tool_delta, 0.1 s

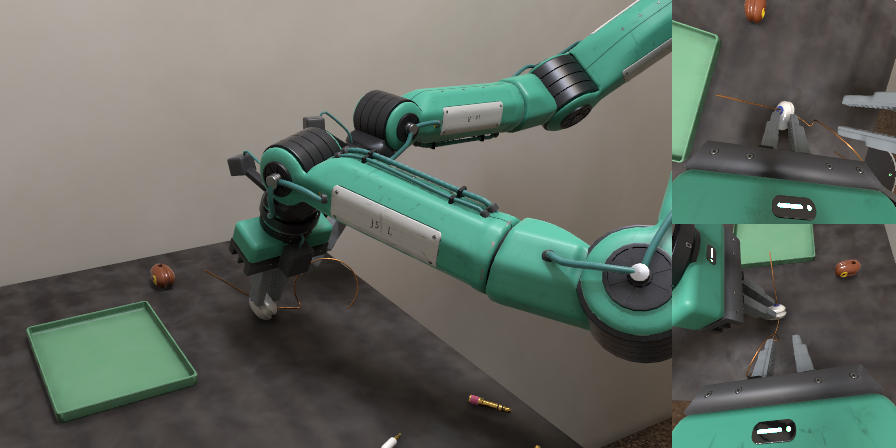R -37 423 942, -52 77 -38, -59 0 80, 26. L -87 449 877, -25 91 33, 81 0 59, 14. Camera 487, 0 38 93, 100 0 0

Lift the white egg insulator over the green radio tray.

R500500501 L497502506499499500486
